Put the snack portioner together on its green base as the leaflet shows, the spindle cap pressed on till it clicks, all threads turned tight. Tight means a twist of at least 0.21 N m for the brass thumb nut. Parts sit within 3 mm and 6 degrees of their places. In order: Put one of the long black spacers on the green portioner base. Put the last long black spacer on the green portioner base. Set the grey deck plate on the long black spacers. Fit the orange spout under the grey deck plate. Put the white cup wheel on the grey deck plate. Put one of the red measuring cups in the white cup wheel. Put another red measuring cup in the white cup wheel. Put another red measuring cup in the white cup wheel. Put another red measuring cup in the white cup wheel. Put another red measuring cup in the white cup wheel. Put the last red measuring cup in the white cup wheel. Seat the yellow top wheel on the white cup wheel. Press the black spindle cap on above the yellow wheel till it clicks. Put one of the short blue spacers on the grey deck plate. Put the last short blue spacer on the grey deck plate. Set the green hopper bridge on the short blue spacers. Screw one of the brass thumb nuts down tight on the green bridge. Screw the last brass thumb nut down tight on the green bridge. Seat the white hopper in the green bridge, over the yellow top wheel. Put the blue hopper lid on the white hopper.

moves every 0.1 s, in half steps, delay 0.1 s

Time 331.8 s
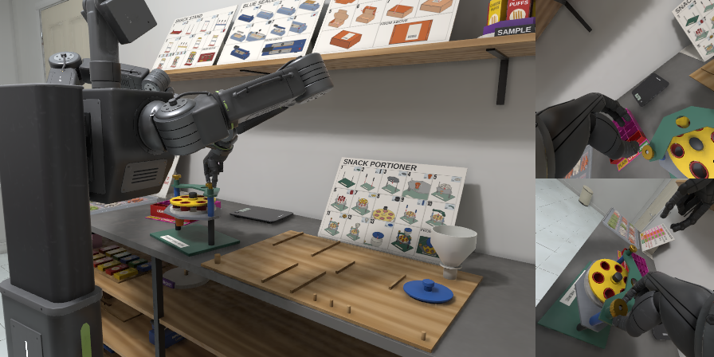C510 R456555544501600501453500588012t512523604i513556605m505538553r492536547l482535543e521483480 L428524578500600500448500415033t512483605i520438606m505439605r492466555l482467550e340470568

hold
hold
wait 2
R496498498
hold
Rt513539478i508463480
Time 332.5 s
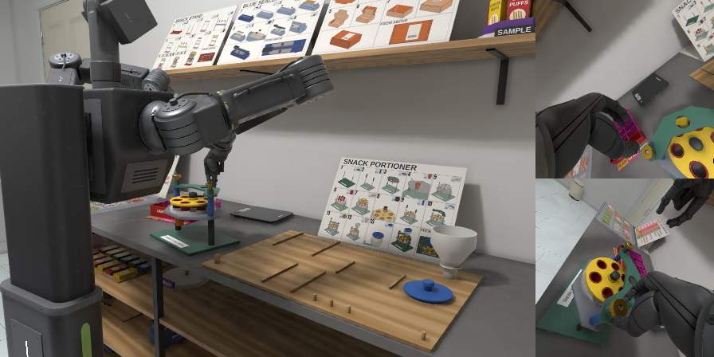C510 R456555544501600501456500590012t511523604i513556605m505538553r492536547l482535543e521483480 L427524578500600500448500415033t512483605i520438606m505439605r492466555l482467550e340470568

hold
Rt509526490i504476491
Rt501505499i500496499
Rt500499500i500501500
Rt500499500i500501500
R498500498t501499500i500502500
Rt501499500i500502500
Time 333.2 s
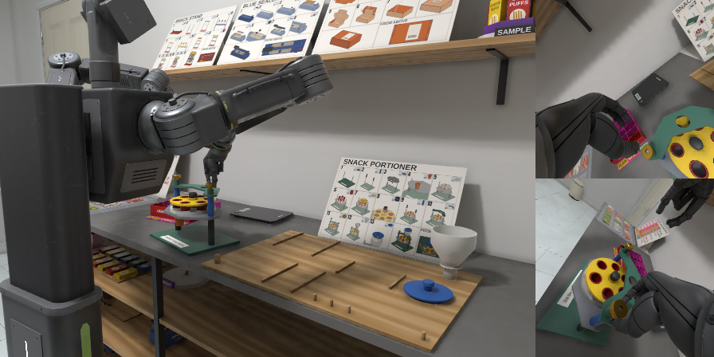C510 R456555544501600500456500590017t509519604i512559605m505538553r492536547l482535543e521483480 L427524578500600500448500415033t512483605i520438606m505439605r492466555l482467550e340470568

Rt502494500i500506500m500499503r500500501l500500501
Rt503494500i500505500m500500505r500499503l500499503
Rt502496500i500502500m500500505r500498506l501498504
Rt501500500m500500505r500499504l500499504
Rm500499504
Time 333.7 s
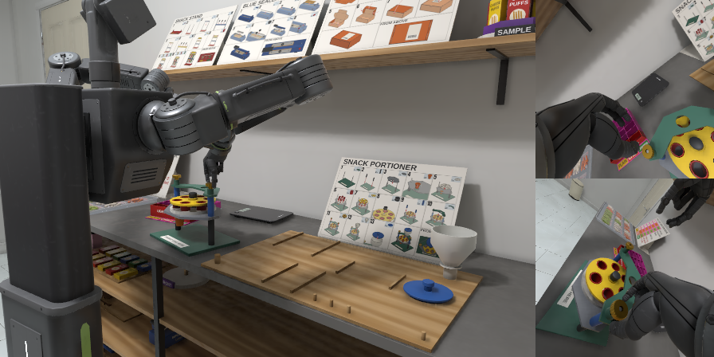C510 R456555544501600500456500590024t512514604i512564605m505537559r492534552l482533547e521483480 L427524578500600500448500415033t512483605i520438606m505439605r492466555l482467550e340470568

Rm500499503r500500502l500500502
Rm500500502
Rl500500501
Rr500500502l500500501
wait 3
R498498498500494500500
R496500496500480500500
